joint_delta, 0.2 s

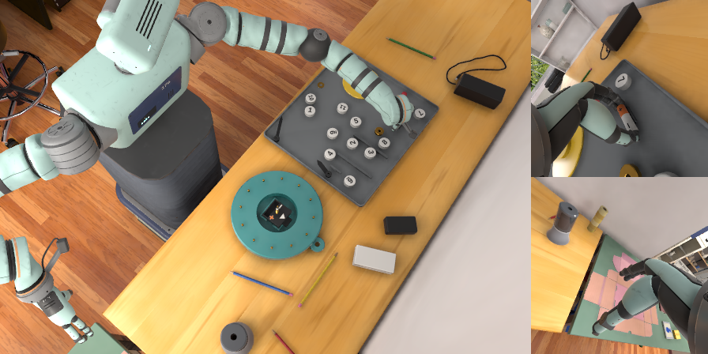R joints 126 141 -95 131 -121 88 -170, 361 -481 263, 1 0 -100, 94 -34 1, 81, tips 13 -10 103, 18 89 104, 3 90 105. L joints 71 55 -55 49 75 -103 132, 640 502 19, 1 0 -100, -3 -100 0, 49, tips 13 -7 105, 20 -69 106, 5 -69 105. Torso joints 157. Base. Camera 718 -310 1198, -23 31 -92, 79 61 1

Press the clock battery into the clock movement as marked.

R500499500500500500500500 L501498500497499502498487t500499500i500499499m500499500 B500500500
